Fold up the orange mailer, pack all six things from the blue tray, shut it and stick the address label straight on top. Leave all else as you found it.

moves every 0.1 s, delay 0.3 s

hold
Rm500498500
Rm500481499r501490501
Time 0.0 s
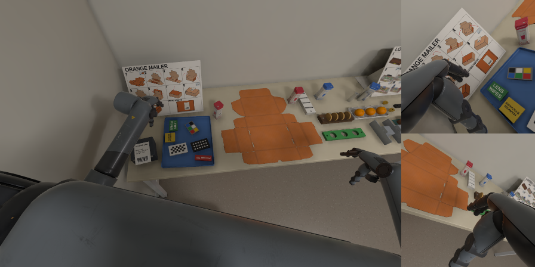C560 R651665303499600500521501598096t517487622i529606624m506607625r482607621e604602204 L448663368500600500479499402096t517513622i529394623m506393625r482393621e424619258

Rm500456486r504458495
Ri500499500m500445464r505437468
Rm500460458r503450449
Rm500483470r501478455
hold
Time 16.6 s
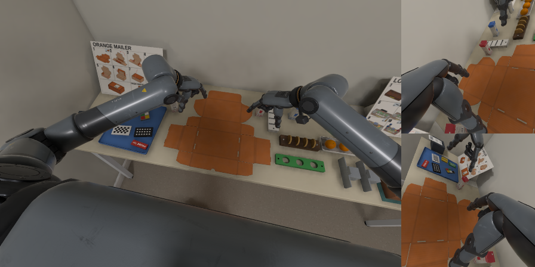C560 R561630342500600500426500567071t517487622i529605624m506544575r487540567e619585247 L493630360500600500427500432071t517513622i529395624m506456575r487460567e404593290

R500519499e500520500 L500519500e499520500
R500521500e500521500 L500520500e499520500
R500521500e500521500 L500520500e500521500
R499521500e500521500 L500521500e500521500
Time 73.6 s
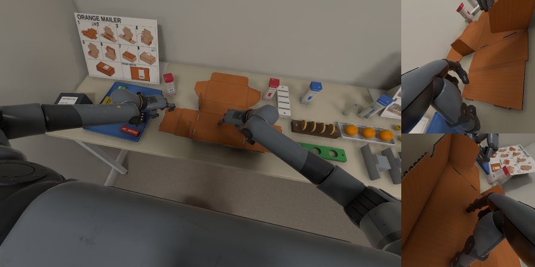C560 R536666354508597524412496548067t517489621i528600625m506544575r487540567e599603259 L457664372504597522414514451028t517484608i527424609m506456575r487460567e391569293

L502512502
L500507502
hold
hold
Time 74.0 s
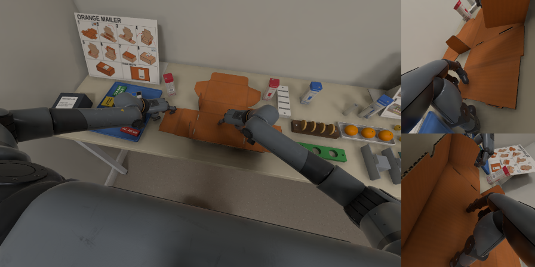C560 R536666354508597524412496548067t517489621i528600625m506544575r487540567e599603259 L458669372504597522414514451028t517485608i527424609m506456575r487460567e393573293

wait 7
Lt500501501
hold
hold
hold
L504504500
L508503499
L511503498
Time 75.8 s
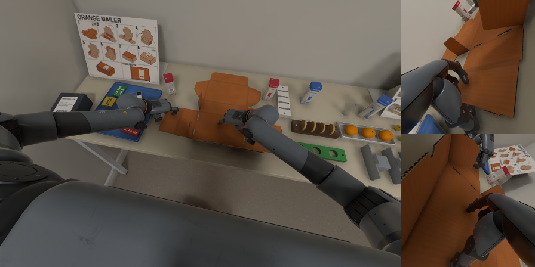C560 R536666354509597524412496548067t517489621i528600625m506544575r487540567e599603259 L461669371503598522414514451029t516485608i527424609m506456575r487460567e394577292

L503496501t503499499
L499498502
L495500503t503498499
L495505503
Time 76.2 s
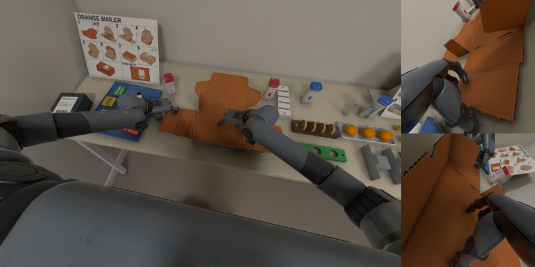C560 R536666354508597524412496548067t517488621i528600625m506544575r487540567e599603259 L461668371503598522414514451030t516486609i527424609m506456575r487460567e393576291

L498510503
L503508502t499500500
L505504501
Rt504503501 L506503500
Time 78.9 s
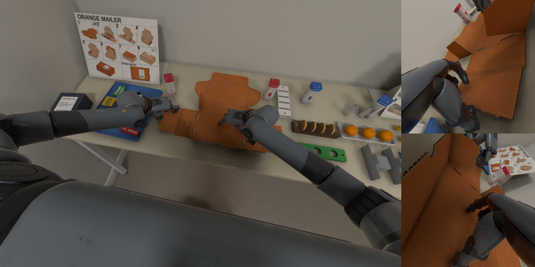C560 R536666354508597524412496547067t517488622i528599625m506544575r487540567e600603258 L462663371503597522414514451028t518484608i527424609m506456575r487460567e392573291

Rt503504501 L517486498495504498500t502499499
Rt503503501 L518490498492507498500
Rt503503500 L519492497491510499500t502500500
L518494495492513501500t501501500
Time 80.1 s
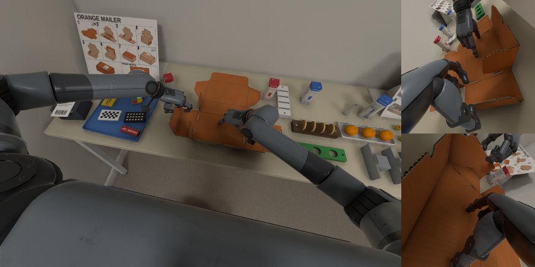C560 R536666354508597524412496548067t517489621i528600625m506544575r487540567e599603259 L478652365502599511401503490028t518484608i527424609m506456575r487460567e399562305

hold
L502501502500501500500
hold
Lt499499500
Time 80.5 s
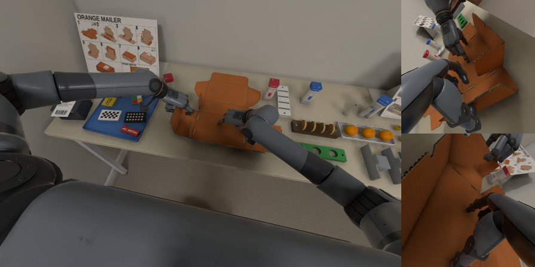C560 R536666354509597524412496547067t517489621i528600625m506544575r487540567e599603259 L479651363501599517400500508028t518485608i527424609m506456575r487460567e400562305

hold
Lt499499500
Li500504501
L499501503
L497501503i500505500
L496501503i500505500
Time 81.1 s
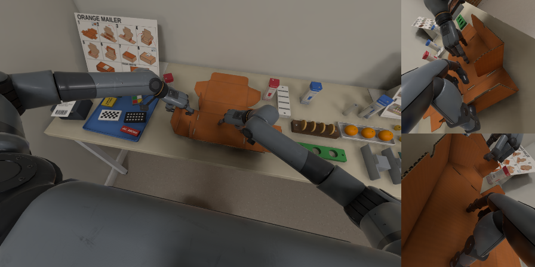C560 R536666354509597524412496547067t517489621i528600625m506544575r487540567e599603259 L479651363502598517400500508028t517484608i527424609m506456575r487460567e400562305

L497501503i499505500
L497500503i499505500
L496500503i499505500
L496501503i499505500
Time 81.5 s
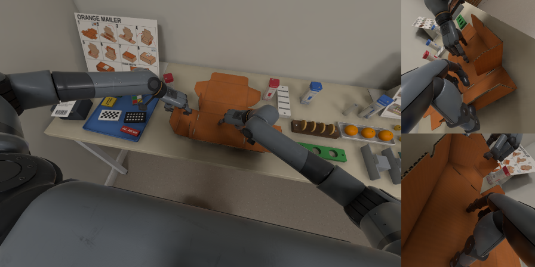C560 R536666354509597524412496547067t517489621i528600625m506544575r487540567e599603259 L478650364502598517400500508024t517484608i526431609m506456575r487460567e399561305

L496501503i499505500
L496501503i499505500
L496501503i499506500
L497501503i499506500
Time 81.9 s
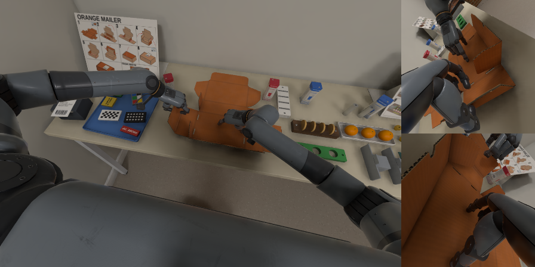C560 R536666354509597524412496547067t517489621i528600625m506544575r487540567e599603259 L476650364502598517400500508021t517484608i525437609m506456575r487460567e398561304

L497501503i499506500
Li499506500
L500501502t500498500i500501499
Lt501495499i500502497m500500499r500500499
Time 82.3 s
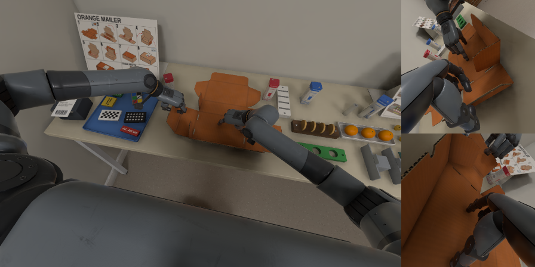C560 R536666354509597524412496547067t517489621i528600625m506544575r487540567e599603259 L474650364502598517400500508017t517484608i525445609m506456575r487460567e398561304

Lt501491498i500505495m500500497r500500497
Lt501489497i499508495
Li500505497m500500497r500500497
Lt500492498i499507498m500500497r500500497
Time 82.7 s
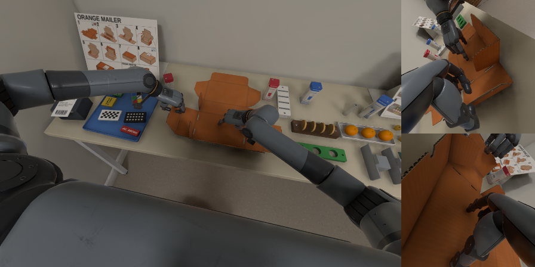C560 R536666354509597524412496547067t517489621i528600625m506544575r487540567e599603259 L474650364501598517400500508010t517480607i524449606m506456574r487460566e397561304

Lt500493499i499506499m500500497r500500497
Lt500492499i499507498m500500497r500500497
Lt501491497i499508496m500500497r500500497
Lt501490496i499509494m500500497
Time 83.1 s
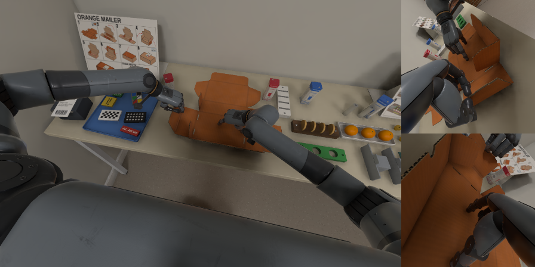C560 R536666354509597524412496547067t517489621i528600625m506544575r487540567e599603259 L474650364502598517400500508000t518471607i524455605m506456570r487460562e398561304

Lm500500497r500499498
Lm500500497r500499498
hold
hold
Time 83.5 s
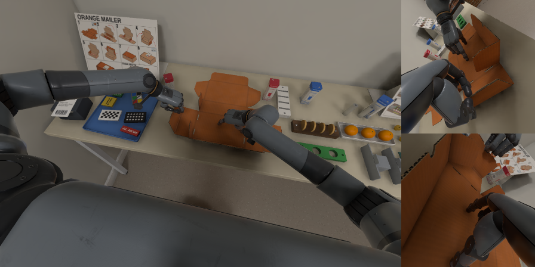C560 R536666354509597524412496548067t517489621i528600625m506544575r487540567e599603259 L474649364502598517400500508000t518470608i524455607m506456566r487459559e397561304

Lm500499499r500499499
hold
L503498502
L510491501
L516485499
L520483498
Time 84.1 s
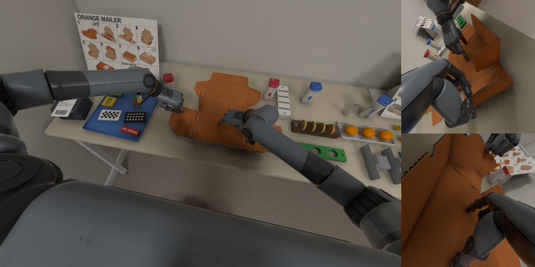C560 R536666354509597524412496547067t517489621i528600625m506544575r487540567e599603259 L474649364502598517400500508000t517470608i524455607m506455563r486458557e397560303

L522485498
L523487497
L525488497
L526491497
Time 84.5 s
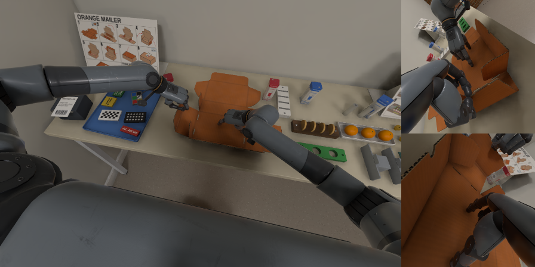C560 R536666354509597524412496547067t517489621i528600625m506544575r487540567e599603259 L482642363501598517400500508000t517469607i524455607m506455563r486458557e398558305

L527494497i499509492r500499500e510498510
L527496496
L524499497
L513501500
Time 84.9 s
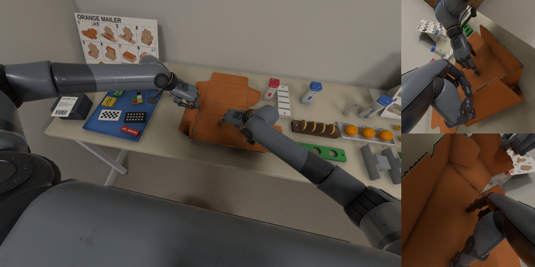C560 R536666354509597524412496547067t517489621i528600625m506544575r487540567e599603259 L492637360501598517400500508000t517469608i524454608m506455563r486457556e402557308

hold
hold
hold
hold
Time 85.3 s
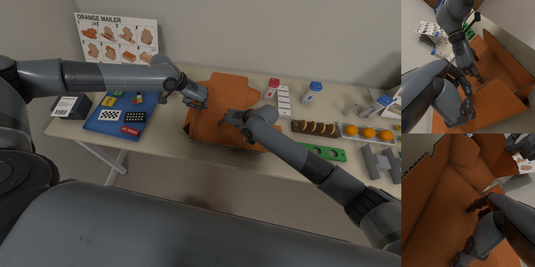C560 R536666354509597524412496547066t517489621i528600625m506544575r487540567e599603259 L498636359501598517400500508000t517470608i524454608m506455563r486457557e404558311

hold
hold
hold
hold
hold
hold
Lt502491496i499511490
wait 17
L501503502t502493498i499510491
Lt501497499i500504497
Lt500501500i500499500
hold
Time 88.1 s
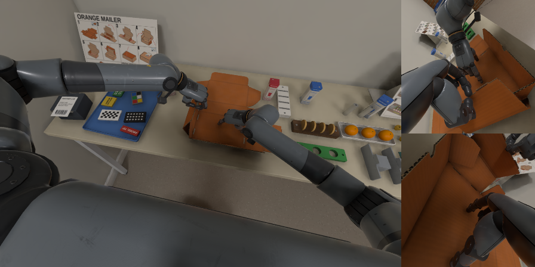C560 R536666354509597524412496547066t517489621i528600625m506544575r487540567e599603259 L498636359501598517400500508000t517470608i524454608m506455563r486457557e404558311

Lt500502500i500498501
Lt500503500i500497502
Lt500505499i500495501m500500501
Lt501509500i502484501m500501505r500502504
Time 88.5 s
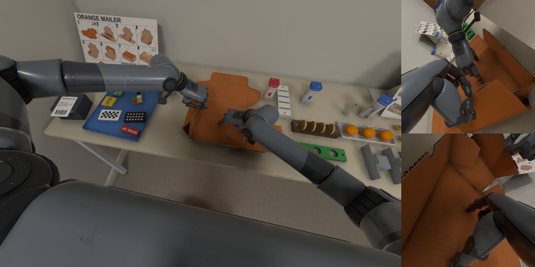C560 R536666354509597524412496547066t517489621i528600625m506544575r487540567e599603259 L498636359501598517400500508001t517471608i524453608m506455563r486457557e404558310

Lt501514499i502480500m500502507r500501505
Lt502515503i502479500m500501507r500501505
Lt501521511i502481504m500500506r500501505
Lt500526513i501482511r500501505
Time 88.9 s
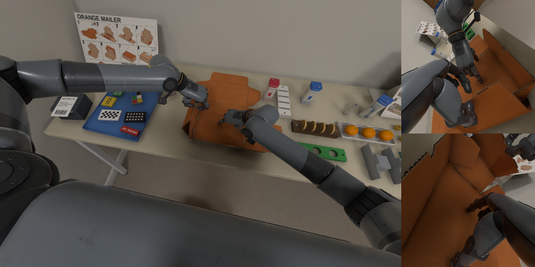C560 R536666354509597524412496547066t517489621i528600625m506544575r487540567e599603259 L498636359502598517400500508018t517482608i525438609m506456568r487458560e404558310

Lt501524507i501486514m500499503r500501504
Lt502516500i501485510
Lt502508498i501484504m500500501
Lt501502500i501487500
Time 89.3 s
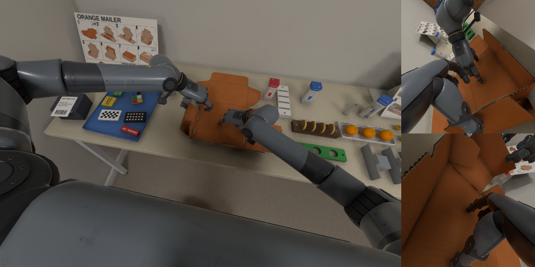C560 R536666354509597524412496547066t517489621i528600625m506544575r487540567e599603259 L498636359501598517400500508060t518511621i527413621m506456574r487459566e404558310

Lt501498501i501493498
Lt500494502
Lt500493503
Rt504503501 Lt499493503
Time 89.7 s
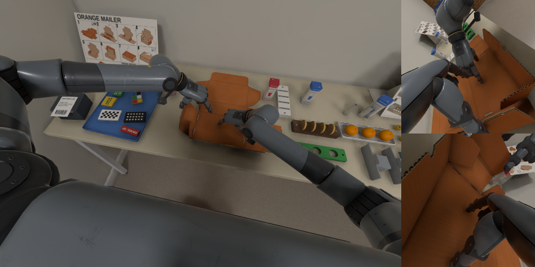C560 R536666354509597524412496547066t517489621i528600625m506544575r487540567e599603259 L498636359501598517400500508075t519518620i529396624m506456575r487460567e404558310

Lt499493502
Lt499495501
Lt499497500
Lt499499500
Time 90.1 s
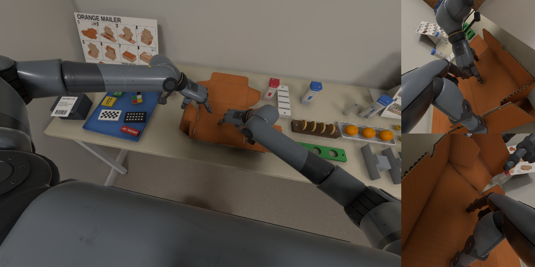C560 R536666354508597524412496547067t517489621i528600625m506544575r487540567e599603259 L498636359501598517400500508067t519511623i529399625m506456575r487460567e404558310

Lt499500500
Lt499500500
hold
Lt499500499
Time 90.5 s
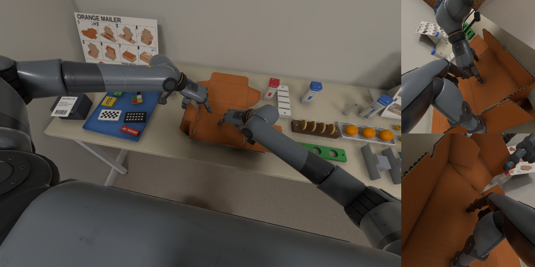C560 R536666354508597524412496547066t517489622i528600625m506544575r487540567e599603259 L498636359502598517400500508065t518509623i529399625m506456575r487460567e404558310

Lt499499499
Lt499498500
hold
hold
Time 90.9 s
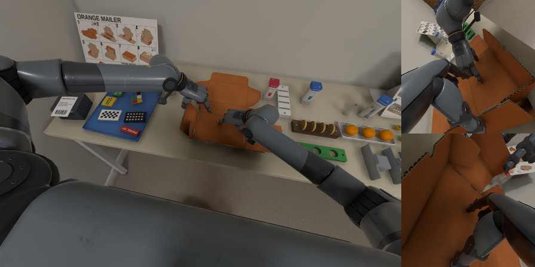C560 R536666354508597524412496547066t517489622i528600625m506544575r487540567e599603259 L498636359502598517400500508066t517510622i529399625m506456575r487460567e404558310

Lt500499500
Lt501499500
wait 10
Lt501500500
hold
hold
hold
hold
hold
hold
L496502504
L489502505
L485503506
L485503506
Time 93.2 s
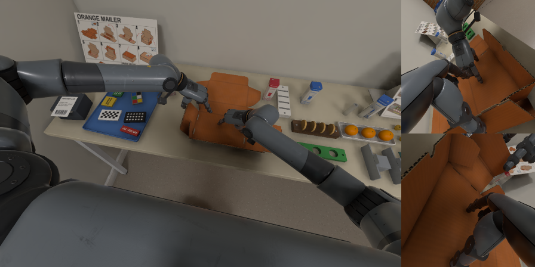C560 R536666354508597524412496547066t517489622i528600625m506544575r487540567e599603259 L498636359502598517400500508065t518509622i529399625m506456575r487460567e404558310

L485502506t500500501
L485502506t499503501
L484500506t499503500
L482496507t499502500
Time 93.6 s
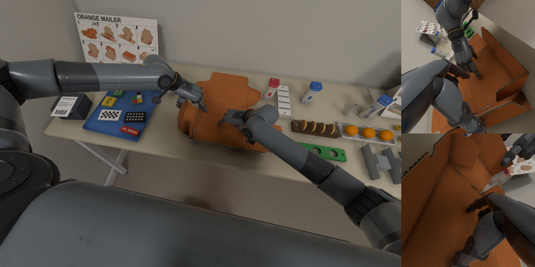C560 R536666354508597524412496547066t517489622i528600625m506544575r487540567e599603259 L492637360502598517400500508065t518509622i529399625m506456575r487460567e401557308

L480487507t500501500
L477480507
L484484506
L493494504
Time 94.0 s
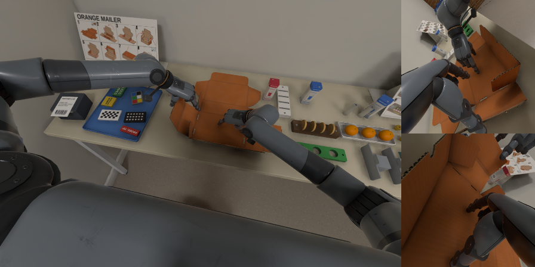C560 R536666354508597524412496547066t517489622i528600625m506544575r487540567e599603259 L484635362502598517400500508068t517512622i529399625m506456575r487460567e397554304

hold
hold
hold
hold
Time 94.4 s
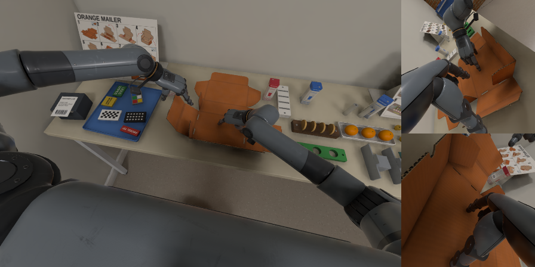C560 R536666354508597524412496547066t517489622i528600625m506544575r487540567e599603259 L479629363502598517400500508069t517513622i529399625m506456575r487460567e395551302

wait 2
R503507496t501513503 L519506495498499500500
R505496498t500516500i499488500 L538509487497499500500e513505514
R515492509496503501500t499517494i499488498 L547510482497499500500e517507517
R527490519494506505500t499512489i499491494 L547508480497499501500e518512516
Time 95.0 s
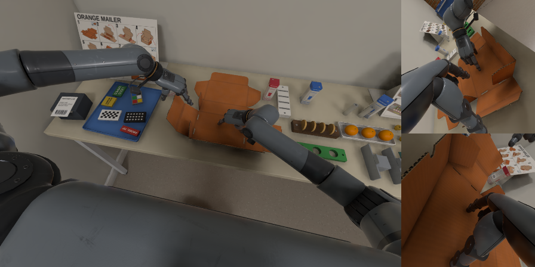C560 R536665353509597523412497547064t518491622i528599625m506544575r487540567e600603258 L481630362501599516400500508069t517513622i529399625m506456575r487460567e396552303

R534491520493508508500t500511486i500492487 L545508479497499500500e519515515
R537494518492509508500t500504493i500491486 L543509480498498500500e521514515
R538497517492510508500t500504495i500497493 L539514483498498500500
R539499518493510508500t500499500 L535521486499498499500
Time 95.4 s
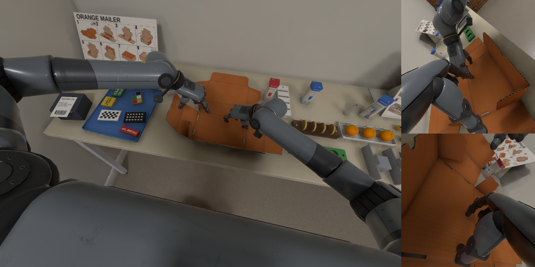C560 R545662358504599515416495554035t517512613i527583619m506544575r487540567e602598261 L501634353500599511400500506069t517513622i529399625m506456575r487460567e404557310

R540504518496509507500t500507498i499495500m500500498r500501499 L526532491501497499500
R541506519498508505500t500501499i500498498m500500499r500501500 L519539496503496499500
R541509519499508504500t500503500i500497499 L512544498503496499500
R538509519500507503500t500498500i500501499m500500501r500500501 L508543499503496498500
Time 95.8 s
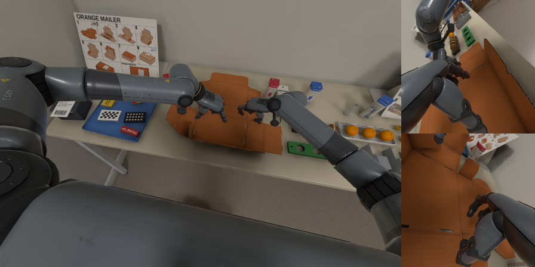C560 R562662366494600506425492566029t517516609i527578611m506544575r487540566e603594265 L515643347500600510400500503069t517513622i529399625m506456575r487460567e413566314

R524507511500505501500i500501499 L504537500
R509502504500502500500t500498499 L501530500
L499521500
L499514499
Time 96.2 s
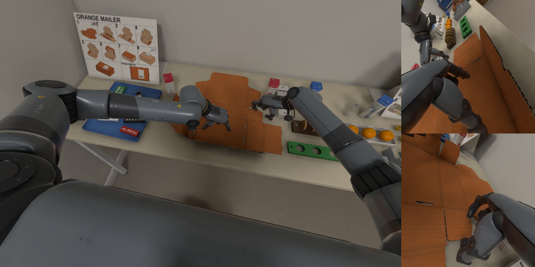C560 R577666373490599505433489573027t517517608i527576609m506544575r487541567e600593270 L520661347501599513400501498069t517513622i529399625m506456575r487460567e419579312

L499507500
L499504500i501496499
R500501500 Li501495498
L499504500t500499500
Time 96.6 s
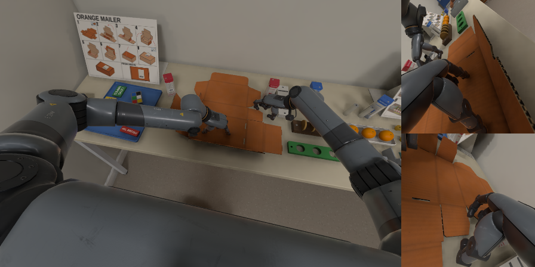C560 R577666373490599505433489573028t517516608i527577609m506544575r487541567e600593270 L520666347502599514400502498070t517513622i529398625m506456575r487460567e420582311

Li501495498
hold
hold
hold
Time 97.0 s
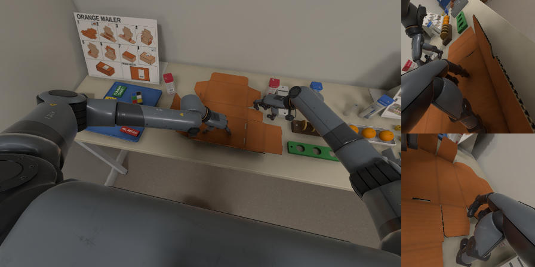C560 R577666373490599505433489573028t517516608i527577609m506544575r487541567e600593270 L520666347502599514400502498072t517513621i529394623m506456575r487460567e420582311

L499506500
L499508500i500500501
L498511500
L498512500t500498500
Lt500497501i500501500
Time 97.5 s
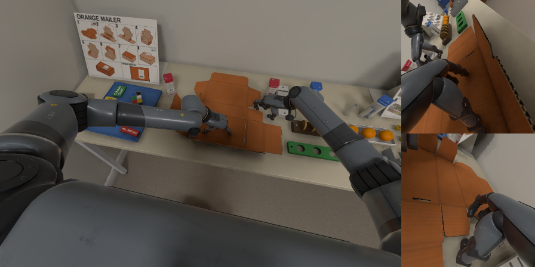C560 R577666373490599506433489573028t517516608i527577609m506544575r487541567e600593270 L520667347502599514400502498073t517514621i529393623m506456575r487460567e421582312

L497512500t500497501
Lt500499500
Lt500500499
R500502502 Lt500502499i500498499
R499507503 L496514500
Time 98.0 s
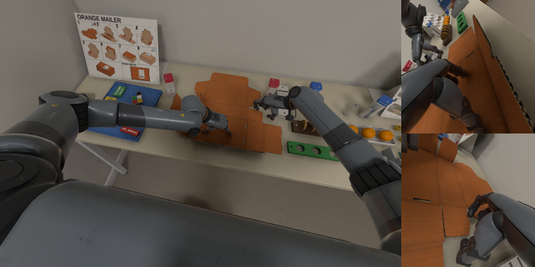C560 R577666373490599506433489573028t517516608i527577609m506544575r487541567e600593271 L521667348503599514400503498073t516515620i529396624m506456575r487460567e421583312

R498512504500499499500 L496515500
R498512504 Lt501500500
R500510503 Lt501500500i500497499
R501507502 Li500496499
